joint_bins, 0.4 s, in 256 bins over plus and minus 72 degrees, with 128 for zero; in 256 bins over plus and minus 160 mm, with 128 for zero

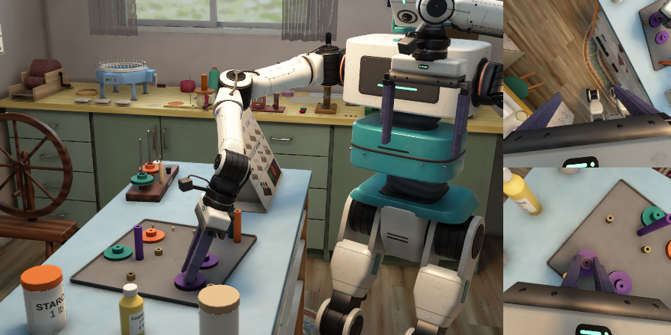R joints 84 23 -108 64 -110 68 90, 640 -242 787, 28 -24 -93, -66 -75 0, 28. L joints 123 39 -96 102 -62 99 -116, 410 161 1101, 0 0 -100, 0 -100 0, 128. Torso joints 345. Base. Camera 1489 536 1419, -77 -55 -32, -59 81 1

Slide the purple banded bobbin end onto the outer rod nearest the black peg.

132 131 129 133 129 131 128 35 128 128 128 128 128 128 128 255 128 128 128 128
